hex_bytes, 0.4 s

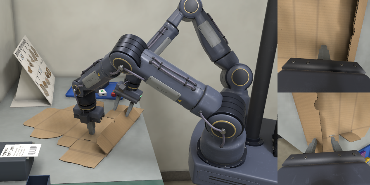R -53 578 1279, -29 95 10, -89 -31 33, 50. L -165 615 1151, 8 96 25, 94 1 -34, 0. Base. Camera 632, 1 36 93, 100 -4 0

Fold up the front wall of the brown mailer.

8067D68F38098087FA8BF80380E7F6800800800FFF800800800
